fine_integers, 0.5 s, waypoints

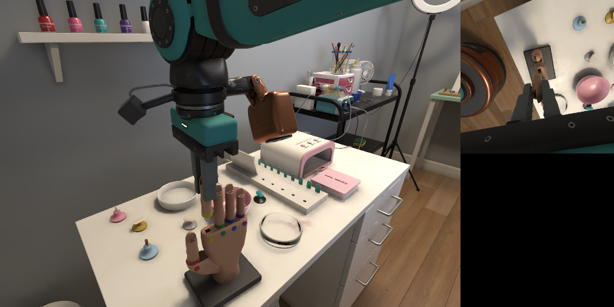R 699 29 231, 0 0 -100, 99 -15 0, 15. Camera 440 208 435, 68 -60 -42, -67 -74 -1
69922,2928,23087,-23776,-20517,9,1513

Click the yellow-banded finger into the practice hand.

69907,2773,22928,-23762,-20539,14,50
